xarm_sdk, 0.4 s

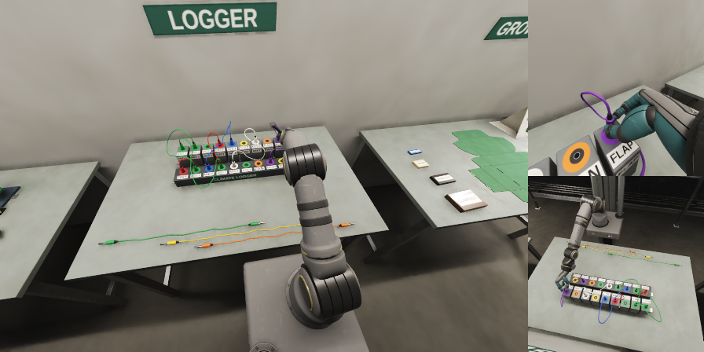R 728 -45 981, 59 40 -70, 57 -82 1, 1, tips 14 30 104, 14 50 106, 6 37 53. Base. Camera 15 147 1545, 63 -10 -77, -16 -99 0
arm.set_servo_cartesian([727.9, -44.8, 980.8, 179.2, -45.2, 35.4])
arm.set_gripper_position(9)
arm.move_thumb(13.6, 30.3, 104.0)
arm.move_index(14.0, 50.2, 105.8)
arm.move_middle(5.6, 37.5, 53.2)
base.move(0.0, 0.0, 0.0)

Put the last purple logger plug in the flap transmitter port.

arm.set_servo_cartesian([727.5, -44.0, 957.1, 179.7, -44.8, 35.0])
arm.set_gripper_position(0)
arm.move_thumb(18.1, 67.9, 79.9)
arm.move_index(21.5, 12.3, 79.7)
arm.move_middle(5.6, 37.4, 53.1)
